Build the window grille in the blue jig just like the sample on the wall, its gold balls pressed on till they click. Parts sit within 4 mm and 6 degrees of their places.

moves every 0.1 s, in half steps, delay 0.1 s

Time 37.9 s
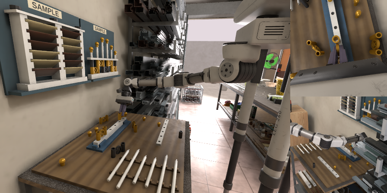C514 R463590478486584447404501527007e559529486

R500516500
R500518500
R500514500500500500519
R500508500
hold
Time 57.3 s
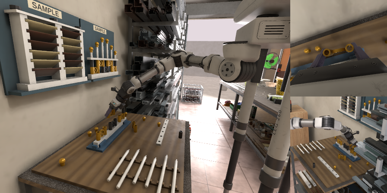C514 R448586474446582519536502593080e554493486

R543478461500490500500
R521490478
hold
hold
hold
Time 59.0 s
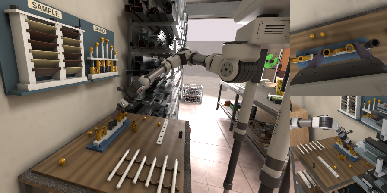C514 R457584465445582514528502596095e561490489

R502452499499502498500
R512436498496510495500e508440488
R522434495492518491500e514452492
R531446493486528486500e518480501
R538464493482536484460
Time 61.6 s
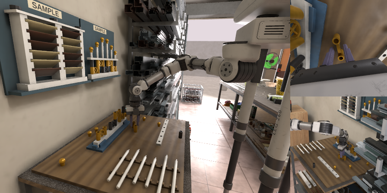C514 R487602465500600498597500525030e563500491

R500516500
hold
hold
R500498500500498500470
hold
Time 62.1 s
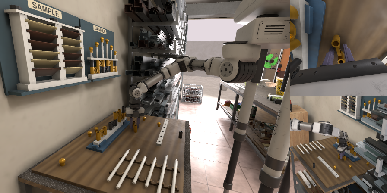C514 R487605465500600498597500525030e562502491

hold
hold
hold
hold
hold
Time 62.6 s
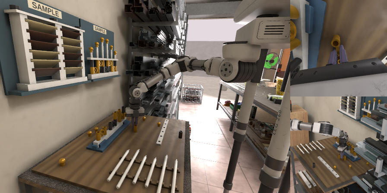C514 R487605465500600498597500526007e562502491

hold
R500496500
R499478498500502500500
R495454497500504500500
R479432483500508500500e488458492
R462424469500516500500
R440438451500526497500
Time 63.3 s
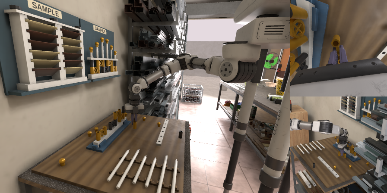C514 R485596464500600498597501523007e562497490

R426458439499534498500
R415470432500536500500e418498456
R414476431501536502500e417496448
R414478431500536500500e418500443
R419480434500536500500e426508444
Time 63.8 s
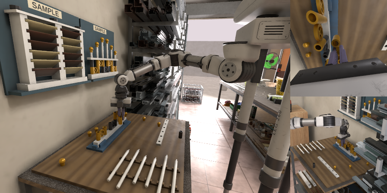C514 R466585448501600498600499494007e544493480

R436484449501528502500e445506454
R456488464501520502500e461502464
R478494482
R493498495
R498500501498500501500
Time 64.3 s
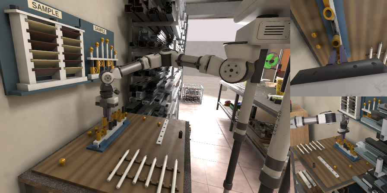C514 R452581435501600499596498472007e531495469

hold
R500502500
R501508502
R501516502
R500518500
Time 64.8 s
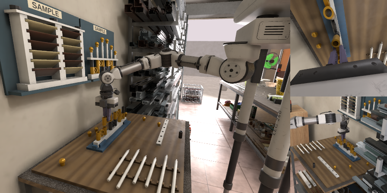C514 R452582435501600498596499472007e531495469

R500514500500500500518
R500506500
hold
R500502500
hold
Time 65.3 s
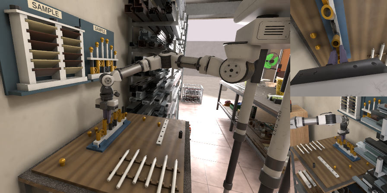C514 R452584436501600498596499472014e531497469

hold
hold
hold
R500476500
R503452500e503470500
R508444501502502499500
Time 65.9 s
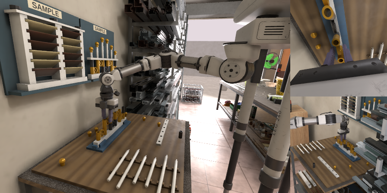C514 R452583436501600498596498472025e531496469

R522454502502508499500
R552482504502518496500
R580506507505528493512e541470529
R602520508507534492500e548468531
R610522509505538491500e549470530
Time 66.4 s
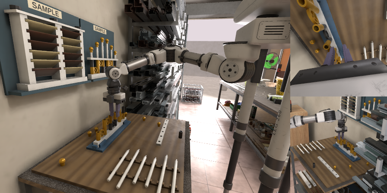C514 R462575437503600500592497461025e538488474

R614524508505538491500e551472528
R616524510505538491500e551474525
R616524510507538489500e558492533
R614524508507540489500e561508538
R613524507505540491500
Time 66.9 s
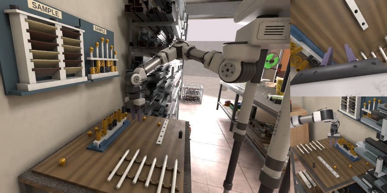C514 R492581440512599504573494432037e552481482

R616526507505538491500
R616524507507538489500e558504525
R614524508508538491500e567518529
R613524507508540491500e566514524
R614524508507540489500e562502517
